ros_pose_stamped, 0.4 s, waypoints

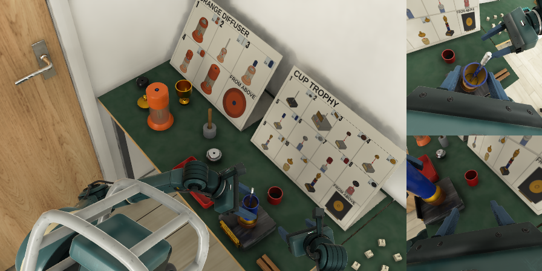R 534 -107 837, 43 60 -68, 82 -58 0, 71. L 489 17 892, 42 -58 -69, -81 -58 0, 59. Base. Camera -76 -254 2021, 48 37 -80, 61 -79 0
right_pose: {position: {x: 0.5341, y: -0.1070, z: 0.8368}, orientation: {x: -0.814, y: -0.421, z: -0.356, w: 0.182}}
right_gripper: {position: 0.0715}
left_pose: {position: {x: 0.4891, y: 0.0173, z: 0.8916}, orientation: {x: 0.819, y: -0.421, z: 0.349, w: 0.176}}
left_gripper: {position: 0.0586}
base: {forward: 0.0000, left: 0.0000, turn_left: 0.000}

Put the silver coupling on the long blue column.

right_pose: {position: {x: 0.5341, y: -0.1071, z: 0.8366}, orientation: {x: -0.814, y: -0.421, z: -0.356, w: 0.182}}
left_pose: {position: {x: 0.4705, y: 0.0506, z: 0.9100}, orientation: {x: 0.821, y: -0.416, z: 0.351, w: 0.174}}
left_gripper: {position: 0.0716}
base: {forward: -0.0001, left: 0.0002, turn_left: 0.000}
